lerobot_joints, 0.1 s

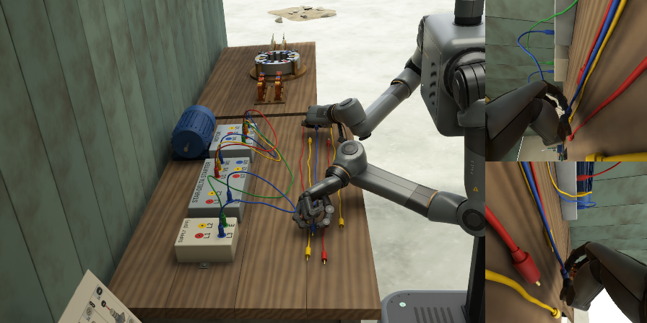R joints -5 55 -43 122 -32 -94 54, 426 -369 25, 2 -77 -64, 96 -15 22, 0, tips 16 35 107, 25 58 109, 6 45 64, -14 43 56. L joints -8 16 -39 110 -60 -93 33, 431 252 26, -3 77 -64, -96 -20 -20, 0, tips 16 -40 107, 25 -63 109, 6 -45 64, -13 -42 57. Torso joints 649. Base. Camera 405 1353 814, 15 -87 -47, -99 -12 -10
{"right_j1.pos": -5.1, "right_j2.pos": 55.2, "right_j3.pos": -43.5, "right_j4.pos": 121.7, "right_j5.pos": -32.4, "right_j6.pos": -93.8, "right_j7.pos": 53.7, "right_grip.pos": 0, "right_thumb_x.pos": 16.0, "right_thumb_y.pos": 35.1, "right_thumb_z.pos": 106.8, "right_index_x.pos": 24.9, "right_index_y.pos": 58.0, "right_index_z.pos": 108.9, "right_middle_x.pos": 5.6, "right_middle_y.pos": 45.2, "right_middle_z.pos": 63.6, "right_ring_x.pos": -13.6, "right_ring_y.pos": 43.2, "right_ring_z.pos": 56.2, "left_j1.pos": -7.8, "left_j2.pos": 15.6, "left_j3.pos": -38.5, "left_j4.pos": 110.1, "left_j5.pos": -60.0, "left_j6.pos": -93.4, "left_j7.pos": 33.1, "left_grip.pos": 0, "left_thumb_x.pos": 16.2, "left_thumb_y.pos": -40.3, "left_thumb_z.pos": 107.4, "left_index_x.pos": 25.4, "left_index_y.pos": -62.7, "left_index_z.pos": 109.0, "left_middle_x.pos": 5.6, "left_middle_y.pos": -44.7, "left_middle_z.pos": 63.9, "left_ring_x.pos": -13.4, "left_ring_y.pos": -41.6, "left_ring_z.pos": 57.3, "t1.pos": 649.0, "forward.pos": 0.0, "left.pos": 0.0, "turn_left.pos": 0.0}

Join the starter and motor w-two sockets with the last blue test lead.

{"right_j1.pos": -5.2, "right_j2.pos": 55.2, "right_j3.pos": -43.4, "right_j4.pos": 121.6, "right_j5.pos": -32.4, "right_j6.pos": -93.8, "right_j7.pos": 53.7, "right_grip.pos": 0, "right_thumb_x.pos": 18.6, "right_thumb_y.pos": 44.8, "right_thumb_z.pos": 102.7, "right_index_x.pos": 23.9, "right_index_y.pos": 48.0, "right_index_z.pos": 102.5, "right_middle_x.pos": 5.6, "right_middle_y.pos": 45.2, "right_middle_z.pos": 63.6, "right_ring_x.pos": -13.5, "right_ring_y.pos": 43.2, "right_ring_z.pos": 56.1, "left_j1.pos": -7.9, "left_j2.pos": 15.5, "left_j3.pos": -38.7, "left_j4.pos": 110.1, "left_j5.pos": -60.1, "left_j6.pos": -93.4, "left_j7.pos": 33.2, "left_grip.pos": 1, "left_thumb_x.pos": 21.2, "left_thumb_y.pos": -60.3, "left_thumb_z.pos": 93.4, "left_index_x.pos": 23.4, "left_index_y.pos": -42.7, "left_index_z.pos": 96.5, "left_middle_x.pos": 5.6, "left_middle_y.pos": -45.1, "left_middle_z.pos": 63.8, "left_ring_x.pos": -13.4, "left_ring_y.pos": -42.0, "left_ring_z.pos": 57.0, "t1.pos": 649.0, "forward.pos": 0.0, "left.pos": 0.0, "turn_left.pos": 0.0}
